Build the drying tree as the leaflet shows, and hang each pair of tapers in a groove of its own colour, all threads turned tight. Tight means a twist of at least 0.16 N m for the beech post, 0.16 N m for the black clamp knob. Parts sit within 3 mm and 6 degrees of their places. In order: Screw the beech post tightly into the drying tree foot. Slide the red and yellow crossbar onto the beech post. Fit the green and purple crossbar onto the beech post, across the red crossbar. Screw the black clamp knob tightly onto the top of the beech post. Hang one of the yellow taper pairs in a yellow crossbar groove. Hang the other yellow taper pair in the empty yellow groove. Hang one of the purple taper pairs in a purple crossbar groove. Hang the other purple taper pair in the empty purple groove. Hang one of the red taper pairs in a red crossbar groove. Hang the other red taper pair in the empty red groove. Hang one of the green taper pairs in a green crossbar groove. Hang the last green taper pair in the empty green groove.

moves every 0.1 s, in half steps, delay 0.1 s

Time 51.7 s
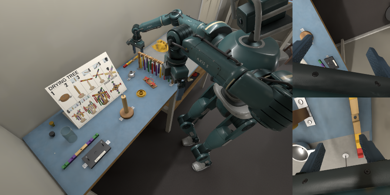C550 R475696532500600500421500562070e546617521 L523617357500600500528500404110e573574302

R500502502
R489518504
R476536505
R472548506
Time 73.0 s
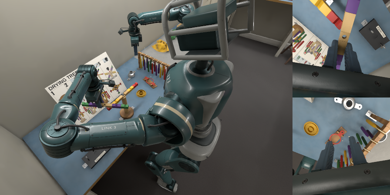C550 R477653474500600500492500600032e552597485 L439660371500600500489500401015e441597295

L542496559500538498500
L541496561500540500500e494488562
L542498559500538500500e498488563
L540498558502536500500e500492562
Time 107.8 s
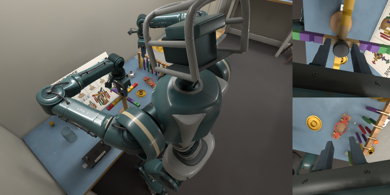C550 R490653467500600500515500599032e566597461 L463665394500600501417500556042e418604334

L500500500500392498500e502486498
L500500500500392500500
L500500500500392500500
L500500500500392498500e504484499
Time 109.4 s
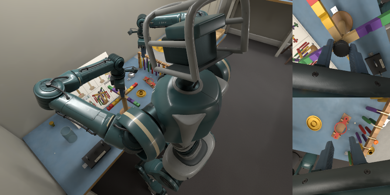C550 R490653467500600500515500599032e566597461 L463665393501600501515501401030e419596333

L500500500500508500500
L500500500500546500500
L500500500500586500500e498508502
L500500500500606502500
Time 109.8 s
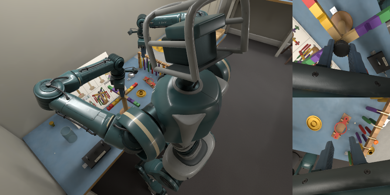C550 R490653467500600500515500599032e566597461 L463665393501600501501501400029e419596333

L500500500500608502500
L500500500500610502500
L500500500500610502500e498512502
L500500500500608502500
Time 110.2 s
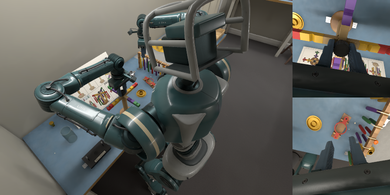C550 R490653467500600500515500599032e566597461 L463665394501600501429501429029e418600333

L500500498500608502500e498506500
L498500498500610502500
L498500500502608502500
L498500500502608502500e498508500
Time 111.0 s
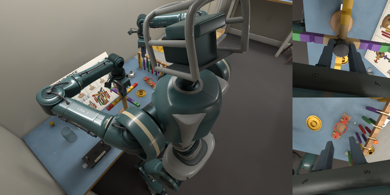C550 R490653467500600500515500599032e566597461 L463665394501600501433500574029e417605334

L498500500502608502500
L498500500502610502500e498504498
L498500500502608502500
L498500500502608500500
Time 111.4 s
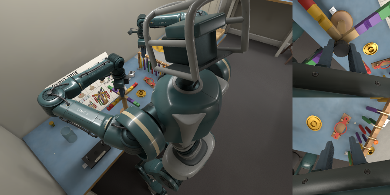C550 R490653467500600500515500599032e566597461 L463665393501600500507500600029e417606334

L498500502502610500500e497508497
L498500502502610500500
L498500502502610500500
L498500502502608500500e498506498
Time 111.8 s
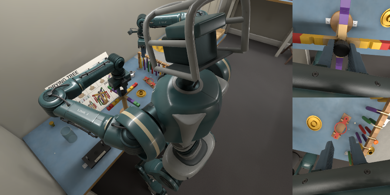C550 R490652467500600500515500599032e566597461 L463665393500600500578500563029e417608334

L498500502502608498500
L500500502502608498500
L500500502502600498500e498504498
L500500502502562498500
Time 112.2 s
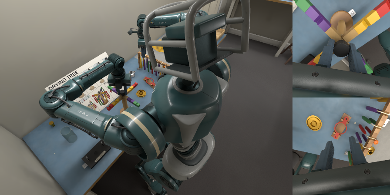C550 R490653467500600500515500599032e566597461 L463665393500600500599500487029e417610334

L500500500502524498500
hold
hold
L500500502500500500513
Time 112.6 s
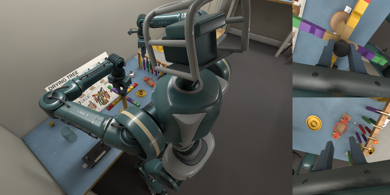C550 R490653467500600500515500599032e566597461 L463665393500600501591500460029e417610334

hold
L500500500
hold
L500500500500492498500
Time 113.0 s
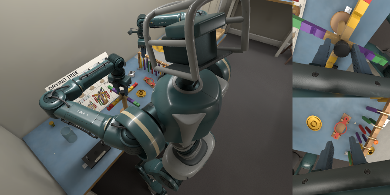C550 R490653467500600500515500599032e566597461 L463665394500600501591500460042e417610334

L500500500500454498500
L500500500500414500500
L500500500500396500500e502490500
L500500500500392500500
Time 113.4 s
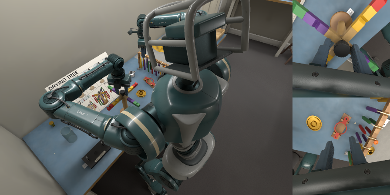C550 R490653467500600500515500599032e566597461 L463665394501600501600500492042e417610334

L500500500500390500500
L500500500500392500500e500492500
L500500500500392498500
L500500500500392498500e500490498
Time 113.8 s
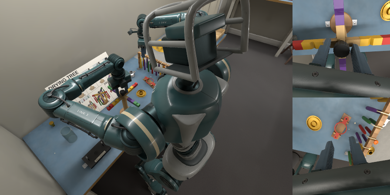C550 R490653467500600500515500599032e566597461 L463665394500600501575499566042e417608334

L500500500498392498500
L500500500498390500500
L500500500500390500500e504484501
L500500500500392500500
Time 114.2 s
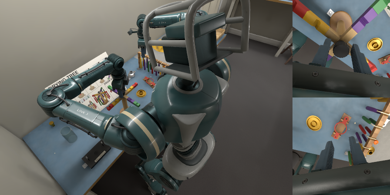C550 R490653467500600500515500599032e566597461 L463665394501600501504499600042e417607334

L500498500500392500500
L500500500500392500500
L500500500500392498500
L500500500500392498500e502486498
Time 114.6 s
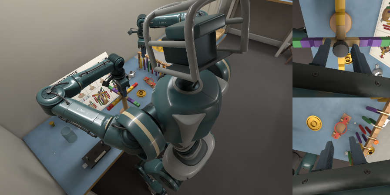C550 R490653467500600500515500599032e566597461 L463665394500600501430499571042e417604334

L500500500500390500500
L502500500500390500500
L500500500500392498500
L500500500500394498500e502486498
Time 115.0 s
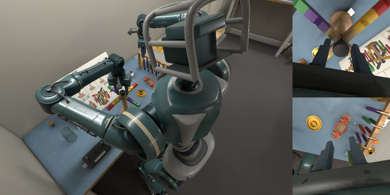C550 R490653467500600500515500599032e566597461 L463665394500600501400500498042e418602334

L500500500500392498500
L500500500500390500500
L500500500500390500500e504486501
L500500500500390498500
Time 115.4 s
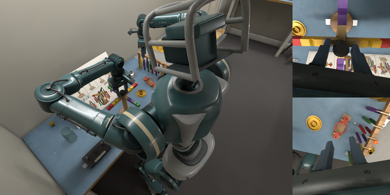C550 R490653467500600500515500599032e566597461 L463665393500600501432501427042e418599333

L500500500500392498500
L500500500500398500500e504482499
L500500500500438500500
L500500500500476500500
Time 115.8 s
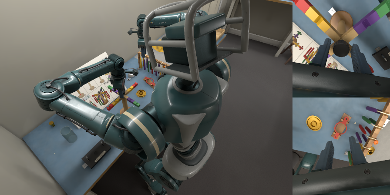C550 R490653467500600500515500599032e566597461 L463665394500600501505501400042e419596333

L500500500
L500500500500500500460
hold
hold
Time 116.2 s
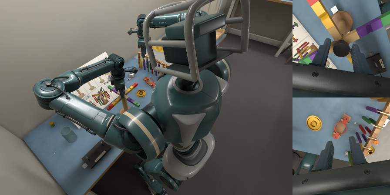C550 R490653467500600500515500599032e566597461 L463665394500600501516501401040e419596333

hold
hold
hold
L500500500500508500500
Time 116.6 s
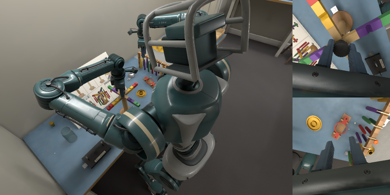C550 R490653467500600500515500599032e566597461 L463665393500600501515501401029e419596333

L500500500500546500500
L500500500500586500500
L500500500500604500500e496512499
L500500500500608500500
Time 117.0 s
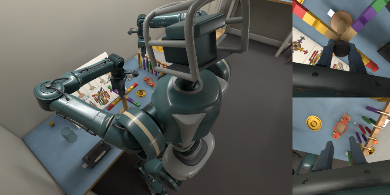C550 R490653467500600500515500599032e566597461 L463665394501600501473501404029e419597333

L500500500500610502500
L500500500500610502500e498512502
L500500500500610502500
L500500500500610502500
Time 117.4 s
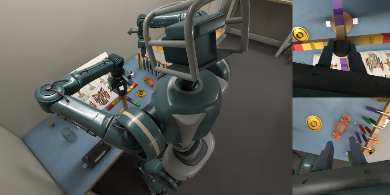C550 R490653467500600500515500599032e566597461 L463665394501600501412501453029e418600333

L498500500500608502500e498506500
L498500500502608502500
L498500500502608502500
L498500500502610502500
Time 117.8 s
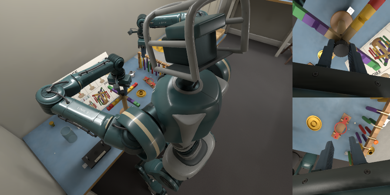C550 R490653467500600500515500599032e566597461 L463665394501600501405501532029e418603333

L498500500502610502500e498506500
L498500500502608502500
L498500500502608502500
L498500500502610502500e500504500
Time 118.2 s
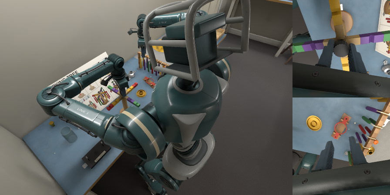C550 R490653467500600500515500599032e566597461 L463665393501600500458501591029e417605334

L498500500503610503500
L498500500503608503500
L498500502502608500500
L498500502502608500500e498502498
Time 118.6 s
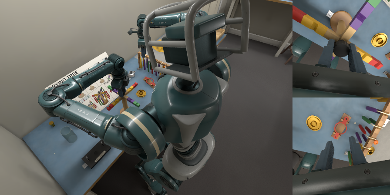C550 R490653467500600500515500599032e566597461 L463665393501600500536500593029e417607334

L498500500502610500500
L498500500502610500500
L500500500500612500500
L500500498500612500500e500502500
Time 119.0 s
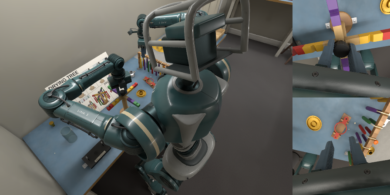C550 R490653467500600500515500599032e566597461 L463665394500600501592499539029e417609334

L500500498500612500500
L498500498500604500500
L498500500500570500500
hold
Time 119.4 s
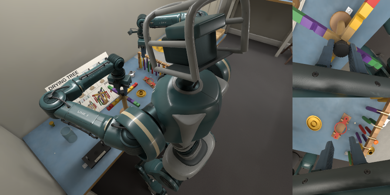C550 R490653467500600500515500599032e566597461 L463665393501600501594499466029e417610334

hold
L500500500500504500500
hold
hold
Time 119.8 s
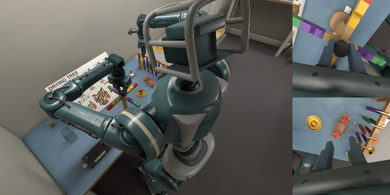C550 R490653467500600500515500599032e566597461 L463665394501600501592500461028e417611334

L498500500500502500518
hold
L500500500
hold
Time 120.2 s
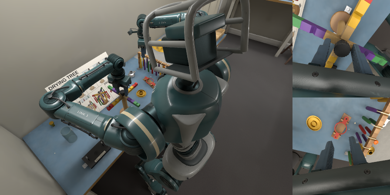C550 R490653467500600500515500599032e566597461 L462665393501600501592500461046e417611334

hold
hold
R518510504500508500520 L500478500
R537520509500516500500 L497456497500498500500
R557530513500524500500 L479456493502488500500
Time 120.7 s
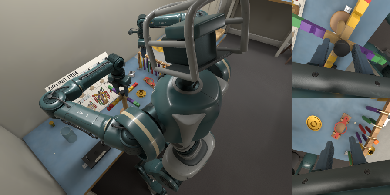C550 R492653468500600500517500599032e568597461 L462663393501600501592499460046e417610334

R566538515500530500500 L458470486500476500500e490482465
R570542516500534500500 L441482480500468500500e488486454
R572542517500534500500 L435492479500464500500
R572542519500532500500 L431496478500464500500
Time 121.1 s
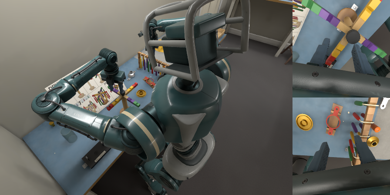C550 R505661471500600500538500593052e581601462 L454656391501600501597500475046e415606327

R570540518498532500500 L429496478498462502500
R558534513498528500500 L429496480498462502500
R545524510500520498500 L431496480500462500500
R523512505500510498500 L431496478500462500500
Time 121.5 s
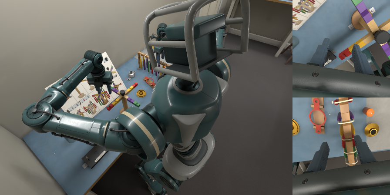C550 R520669475499600500558501581052e594607459 L439655386500600500600500503046e412607317

R508504502 L431496478500464500500e497496460
L431496478500464500500
L433494478500462500500
L433494478500462502500
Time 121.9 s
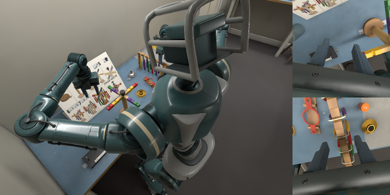C550 R523671475500600500562500579052e596608458 L424654382500600501595499531046e411607308

L431494480500462502500
L431494478500462500500
L433496478500464500500
L437496481500466500500
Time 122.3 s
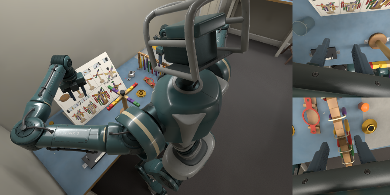C550 R523671475500600500562500579052e596608459 L409653377500600500582500557046e411608303

L448496484500472500500
L471498491500484500500
L490500498
hold
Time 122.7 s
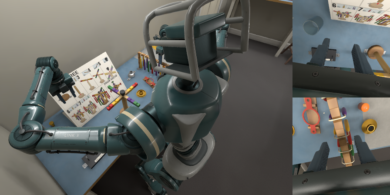C550 R523671475500600500562500579052e596608459 L398653374500600501569499572046e411608301

hold
hold
hold
R497518505
R494536509
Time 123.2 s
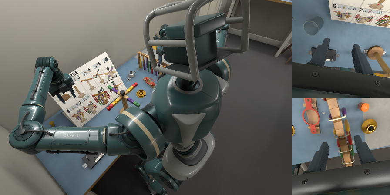C550 R523671475500600500562500579052e596608459 L398653374500600500569500572046e411608301

R497546505500498500500 L500500500
R500544502
R502528500
hold
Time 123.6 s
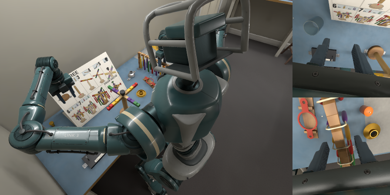C550 R522681476500600500561500579052e594610459 L398653374500600500569500572046e411608301

hold
R500498500500500500497
hold
hold
R500500500500500500497
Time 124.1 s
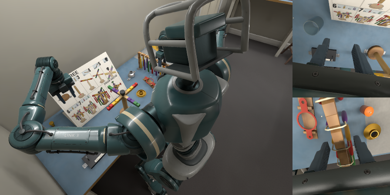C550 R522681476500600500561500579049e594610459 L398653374500600500569500572046e411608301

hold
R500500500500500500497
hold
R500500500500500500497
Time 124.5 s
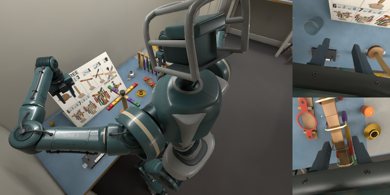C550 R522681476500600500561500579043e594610459 L398653374500600500569500572046e411608301

hold
R500500500500500500497
hold
R500500500500500500497
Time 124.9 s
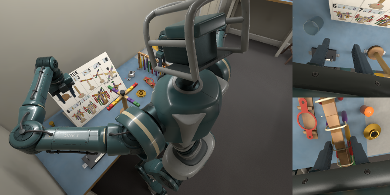C550 R522681476500600500561500579037e594610459 L398653374500600500569500572046e411608301

hold
R500500500500500500497
hold
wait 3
R500476500e500486498
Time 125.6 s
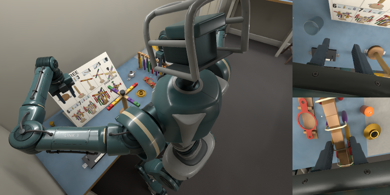C550 R522681476500600500561500579033e594610459 L398653374500600500569500572046e411608301

R500450500 Le502490500
R498432500
R500426500
R498422502
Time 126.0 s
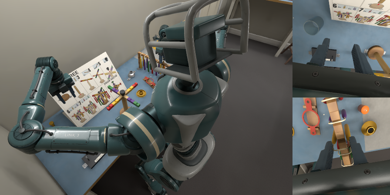C550 R522670476500600500561500579033e595608459 L398653374500600500569500572046e412607301

R498422502
R500424502
R498424500e495472497
R492430490500496500500e490470498
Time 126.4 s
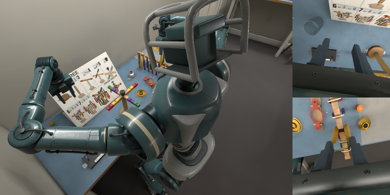C550 R522653477500600500561500579033e595604458 L398653374500600500569500572046e412607301

R483438476500490500500
R464458451500478500500
R448476431500468500500
R443486419500462500500
